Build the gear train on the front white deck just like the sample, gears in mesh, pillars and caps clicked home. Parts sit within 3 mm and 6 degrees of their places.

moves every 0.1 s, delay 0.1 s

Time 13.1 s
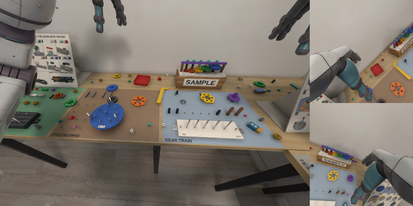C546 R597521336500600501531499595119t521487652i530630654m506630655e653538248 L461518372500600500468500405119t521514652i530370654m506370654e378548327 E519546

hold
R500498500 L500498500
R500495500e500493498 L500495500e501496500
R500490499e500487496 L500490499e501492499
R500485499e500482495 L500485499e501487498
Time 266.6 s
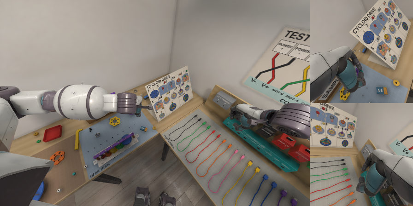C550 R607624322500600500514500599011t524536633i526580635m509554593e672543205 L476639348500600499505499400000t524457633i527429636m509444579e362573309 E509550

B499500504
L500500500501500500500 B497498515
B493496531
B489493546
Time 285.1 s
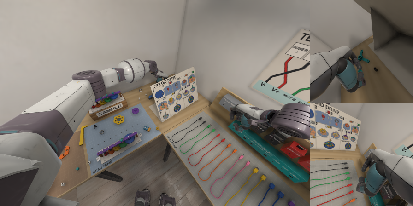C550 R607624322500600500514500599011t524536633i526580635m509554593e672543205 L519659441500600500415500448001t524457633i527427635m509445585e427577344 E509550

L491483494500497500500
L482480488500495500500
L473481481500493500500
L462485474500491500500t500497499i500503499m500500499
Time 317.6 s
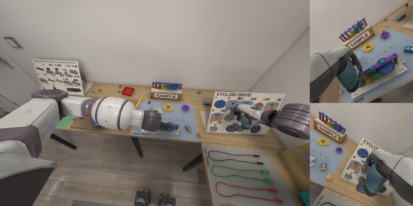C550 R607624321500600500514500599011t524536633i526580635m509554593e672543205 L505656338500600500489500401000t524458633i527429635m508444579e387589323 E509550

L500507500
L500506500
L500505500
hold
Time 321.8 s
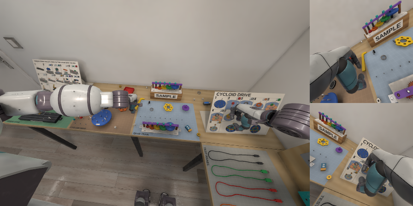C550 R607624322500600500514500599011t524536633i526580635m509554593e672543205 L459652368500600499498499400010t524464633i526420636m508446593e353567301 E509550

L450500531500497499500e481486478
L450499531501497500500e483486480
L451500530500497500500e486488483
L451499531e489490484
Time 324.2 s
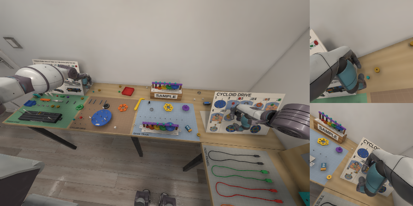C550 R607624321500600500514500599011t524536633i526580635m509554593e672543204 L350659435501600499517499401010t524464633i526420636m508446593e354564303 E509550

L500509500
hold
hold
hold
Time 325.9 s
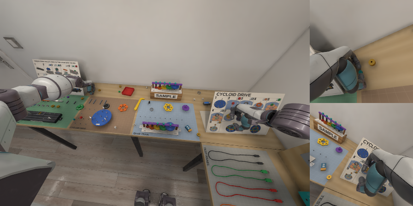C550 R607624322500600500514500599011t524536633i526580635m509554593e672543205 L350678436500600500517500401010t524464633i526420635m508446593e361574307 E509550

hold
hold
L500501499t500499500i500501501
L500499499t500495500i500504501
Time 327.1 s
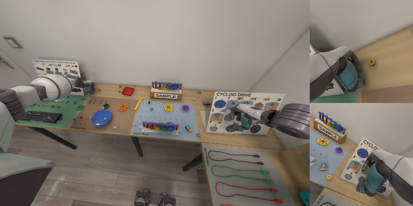C550 R607624322500600500514500599011t524536633i526580635m509554593e672543205 L350677435500600500517500401001t524459633i527428635m508445591e360573306 E509550

Lt501495498i501504498m500500496
L500499500i501504499m500500496e500496502
L500495500m500500496
L500488500m500500496
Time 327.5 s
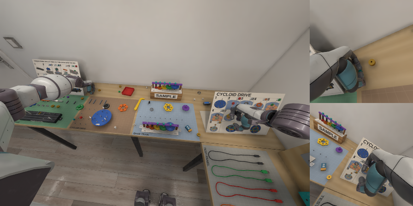C550 R607624322500600500514500599011t524536633i526580635m509554593e672543205 L350677435500600501517501401000t524457633i527428636m508445586e360572307 E509550

L500475499i500504498m500500496
L500462500m500500496
L499459500m500500496
L500470499
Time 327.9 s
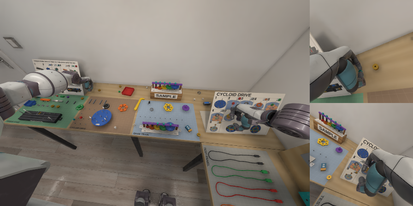C550 R607624322500600501514500599011t524536633i526580635m509554593e672543205 L350664435500600501517501401000t524457633i527429636m509445581e355566303 E509550

L500484499m500499498
hold
hold
hold
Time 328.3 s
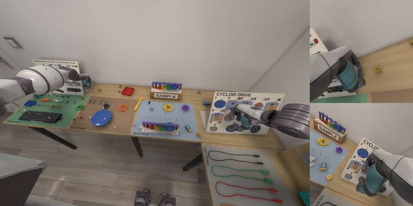C550 R607624321500600500514500599011t524536633i526580635m509554593e672543205 L350660435500600500517500401001t524457633i527429636m508444579e354564302 E509550

L500498500i501505497
L501495499t500495498i501506497
L505491497
L510488493t501494498
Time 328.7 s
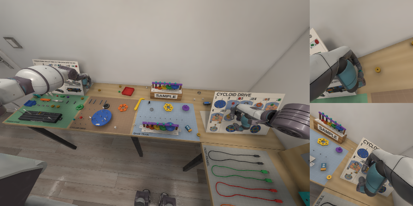C550 R607624322500600500514500599011t524536633i526580635m509554593e672543205 L351658434500600501517501401000t524457633i527429635m508444579e353563301 E509550

L520487487500501500500i501506497e488486488
L529488481500502500500
L538491475500502500500
L543495472500502500500
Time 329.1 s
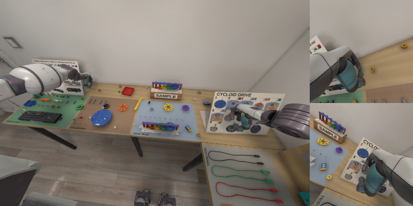C550 R607624321500600500514500599011t524536633i526580635m509554593e672543204 L361653427500600501515501401000t524457633i527429636m508444579e347558294 E509550

L547499470499503500500
L548501469499503499500
L548501469499503499500
L547501468499503499500e494496490
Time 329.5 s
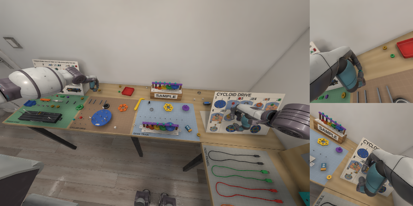C550 R607624321500600500514500599011t524536633i526580635m509554593e672543204 L381652414500600501511501401000t524457633i527429636m508444579e343557288 E509550

L548500469499503499500e496496493
L548501469499503500500e497498495
L548501469499503500500
L548501469
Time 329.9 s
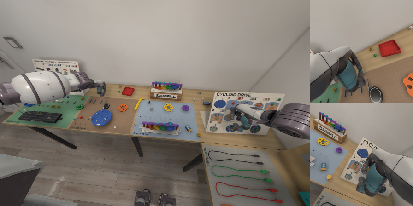C550 R607624321500600500514500599011t524536633i526580635m509554593e672543205 L400653402500600501507501400000t524457633i527429635m508444579e342556285 E509550

L548499470500503499500
L548501469
L547501469499503500500
L548501469499503500500e506504509
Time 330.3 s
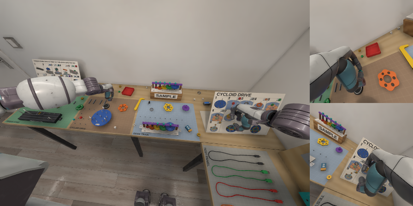C550 R607624321500600500514500599011t524536633i526580635m509554593e672543205 L420652389500600501504501400000t524457633i527429635m508444579e343559286 E509550

L548501469499503500500e507504511
L548500469499503500500e508506513
L548502468499503500500e510510514
L548500469500503500500e512512516
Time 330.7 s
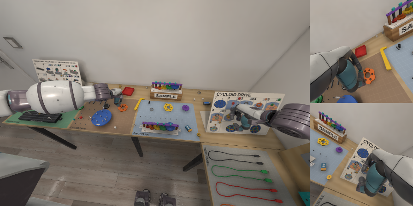C550 R607624321500600500514500599011t524536633i526580635m509554593e672543205 L439653376500600500500500400000t524457633i527429635m508444579e346561291 E509550

L548499470500502500500e514512518
L548502468499502500500e517515521
L548500469499503500500e519515522
L548501469499503500500e521517523
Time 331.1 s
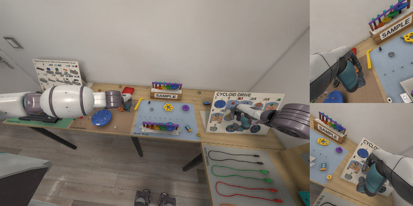C550 R607624322500600500514500599011t524536633i526580635m509554593e672543205 L459653364500600500497500400000t524457633i527429635m508444579e352567299 E509550

L548500469500503500500e525519525
L548500469500503500500e528520526
L547501469499503500500e531521527
L547501470499503500500e534521527
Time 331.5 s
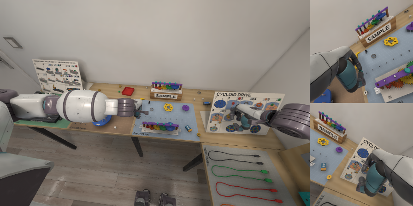C550 R607624321500600500514500599011t524536633i526580635m509554593e672543205 L478653351500600500493500400000t524457633i527429635m508444579e363575309 E509550

L543503472e535522524
L537504476500502500500e532520520
L527507482e525516513
L518508488
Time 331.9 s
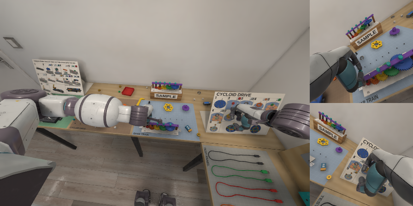C550 R607624321500600500514500599011t524536633i526580635m509554593e672543205 L493654341500600500490500401000t524457633i527429635m508444579e376583317 E509550

L508505494
L503504497
L500502500500501500500
hold
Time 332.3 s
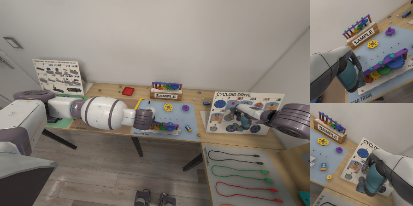C550 R607624322500600500514500599011t524536633i526580635m509554593e672543205 L496656340500600500490500401000t524457633i527429635m508444579e378586318 E509550

L500500500500500500500
hold
Li501507496
hold
hold
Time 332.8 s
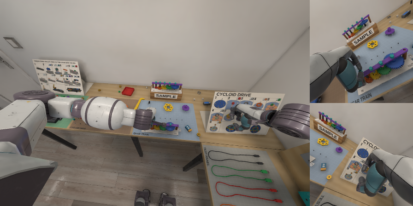C550 R607624322500600500514500599011t524536633i526580635m509554593e672543205 L496656339500600500490500401000t524457633i527429635m508444579e378586318 E509550

L500502500
L500504499
L501506499
L501507500
L500506500
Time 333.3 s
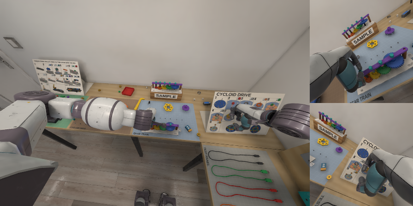C550 R607624322500600500514500599011t524536633i526580635m509554593e672543205 L496658339500600500489500401000t524457633i527429635m508444579e379587318 E509550

L499505500
hold
L500501500
hold
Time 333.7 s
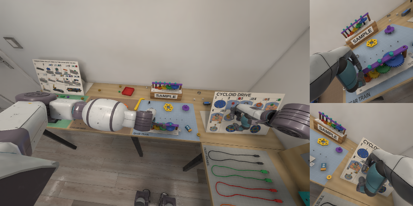C550 R607624322500600500514500599011t524536633i526580635m509554593e672543205 L496660339500600500490500401000t524457633i527429635m508444579e378587318 E509550

hold
L500502500t501491497i502510494
L500504500t502488495i503514492
L500505500
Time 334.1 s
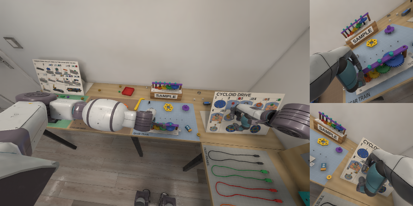C550 R607624322500600500514500599011t524536633i526580635m509554593e672543205 L496660339500600500490500401000t524457633i527429635m508444579e378588318 E509550

L500506500t502487495
hold
hold
L501503500
L501501500
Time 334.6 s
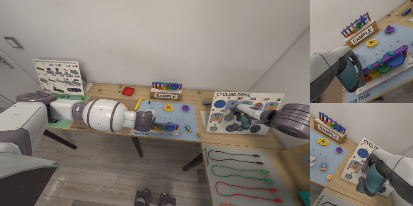C550 R607624322500600500514500599011t524536633i526580635m509554593e672543205 L496661340500600500490500401000t525457633i528429635m508444579e378588318 E509550

L501499500
L501498500
L501498500
hold
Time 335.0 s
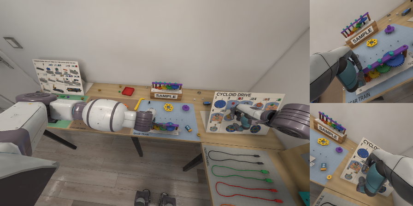C550 R607624322500600500514500599011t524536633i526580635m509554593e672543205 L496660339500600500490500401000t525457633i528429636m508444579e378588317 E509550

hold
Lt501494497i501508496
L501500500t500501500i500501500
Li500499500
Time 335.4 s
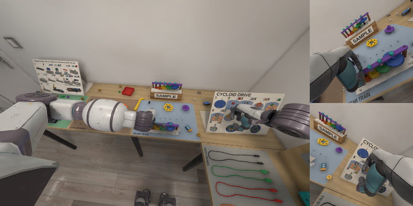C550 R607624322500600500514500599011t524536633i526580635m509554593e672543205 L496660339500600500490500401000t525457634i528429636m508444579e379588317 E509550

L500501500t500501500
Lt500501500i500498500e500498502
Lt500501500
L500498500t500505500i499494499m500500501
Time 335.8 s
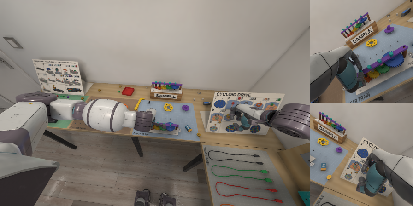C550 R607624322500600500514500599011t524536633i526580635m509554593e672543205 L496660339500600500489500401002t525459634i528427636m508444579e378587318 E509550

L500495500t500508499i499493499m500501506
L499486500t500506500m500500507
L497478500t500501500i499497500m500500507
L490472501i499499500m500500507e489482499
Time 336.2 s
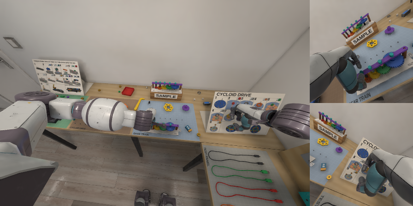C550 R607624321500600500514500599011t524536633i526580635m509554593e672543205 L496656339500600500490500401012t524465633i527420635m508445585e378585318 E509550

L481472502t500498500m500501506e481477494
L468477505500499500500e469475484
L457486505m500500502e460476473
L448493506500499500500e453475462
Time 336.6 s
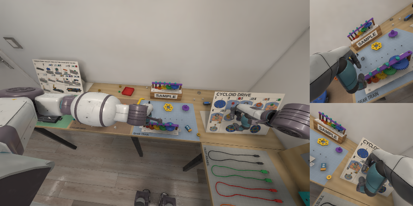C550 R607624321500600500514500599011t524536633i526580635m509554593e672543205 L486646340500600500490500400010t524463633i526420635m508446592e366576312 E509550

L443497507m500500501e453473455
L442500507500499500500e455472451
L442501507e459473450
L442500507500499500500e463473448
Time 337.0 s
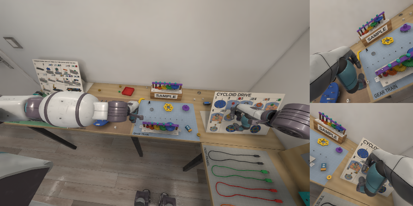C550 R607624322500600500514500599011t524536633i526580635m509554593e672543205 L464645343500600500491500400010t524463633i526420635m508446593e348565293 E509550

L442500507499498500500e467473449
L442498508e472472449
L442500507500499500500
L441500507
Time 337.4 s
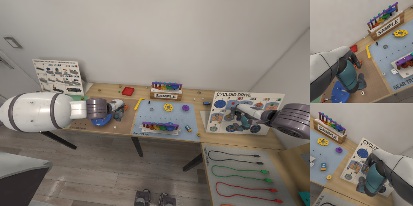C550 R607624322500600500514500599011t524536633i526580635m509554593e672543205 L440645346500600500493500400010t524463633i526420635m508446593e336554272 E509550

L442501507500499500500
L442500507500498500500
L442500507
L442500507500499500500
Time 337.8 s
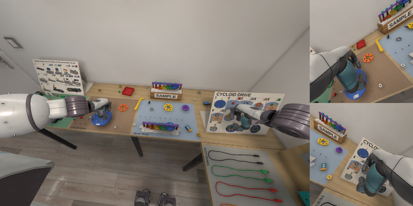C550 R607624322500600500514500599011t524536633i526580635m509554593e672543205 L417645349500600500495500400010t524463633i526420635m508446593e330545254 E509550

L442500508500499500500
L442500507e496487470
L442500507500499500500
L442499507500498500500
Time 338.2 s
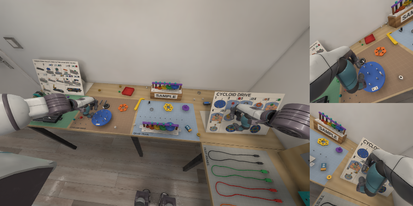C550 R607624322500600500514500599011t524536633i526580635m509554593e672543205 L393645352500600500495500400010t524463633i526420635m508446593e329539242 E509550

L442500507
L442500507
L443500507500499500500
L443501507
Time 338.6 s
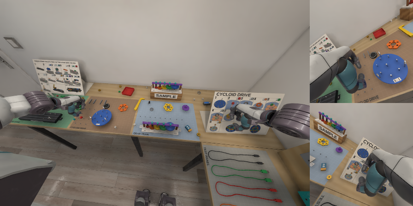C550 R607624322500600500514500599011t524536633i526580635m509554593e672543205 L369645355500600500497500400010t524463633i526420635m508446593e328535236 E509550

L445502507500499500500e500497495
L451508506
L460514505501499500500
L473524503
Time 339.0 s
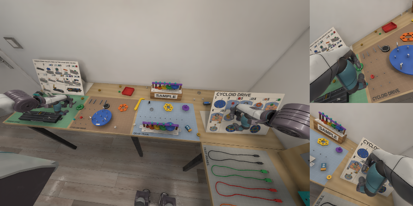C550 R607624322500600500514500599011t524536633i526580635m509554593e672543205 L348647358500600500498500400010t524463633i526420635m508446593e328534236 E509550

L484529502500499501500
L493530501
L497524501
L500516500
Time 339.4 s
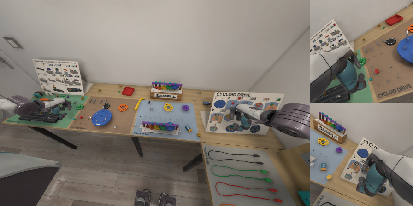C550 R607624322500600500514500599011t524536633i526580635m509554593e672543205 L342658358500600500499500400010t524463633i526420635m508446593e329537241 E509550

L500508500
L500503499
hold
hold
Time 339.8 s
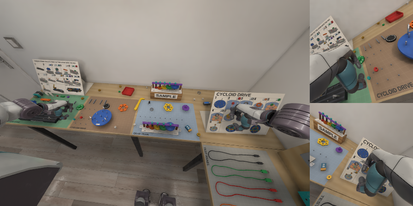C550 R607624322500600500514500599011t524536633i526580635m509554593e672543205 L342662358500600500499500400010t524463633i526420635m508446593e329538242 E509550

hold
L500503500
L500507500
L501516499
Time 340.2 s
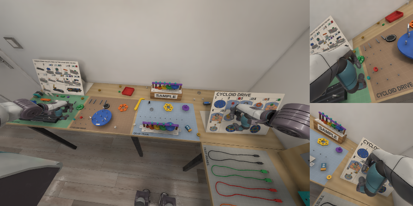C550 R607624322500600500514500599011t524536633i526580635m509554593e672543205 L342663358500600500499500400010t524463633i526420635m508446593e329539243 E509550

L501524498
L501530498
L499530498
L501525499
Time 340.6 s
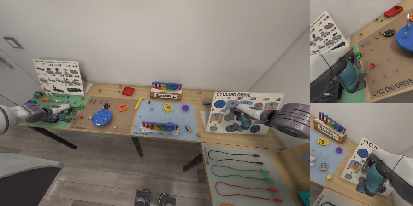C550 R607624322500600500514500599011t524536633i526580635m509554593e672543205 L342674357500600500499500400010t524463633i526420635m508446593e329543248 E509550

L500517499
L501509499
L499504499
L499503499500500500500i500500501
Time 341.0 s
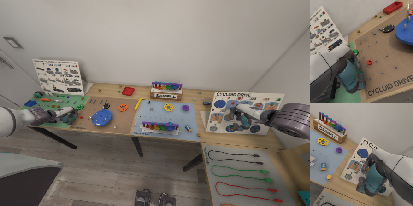C550 R607624322500600500514500599011t524536633i526580635m509554593e672543205 L342678357500600500499500400010t524463633i526420635m508446593e329545250 E509550

hold
hold
L499501499t500498499i500502500m500500499
L499499499t500496498i500503499m500501496
hold
